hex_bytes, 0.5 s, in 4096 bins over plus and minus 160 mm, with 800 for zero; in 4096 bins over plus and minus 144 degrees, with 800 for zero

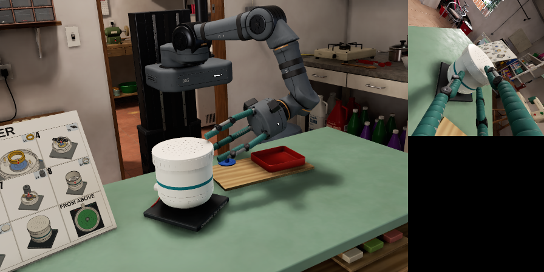R 5 350 901, -85 26 -45, -22 -97 -12, 58. Camera 499, -2 33 94, 100 6 0

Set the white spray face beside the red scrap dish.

7FE81C8717FC8057F9B75
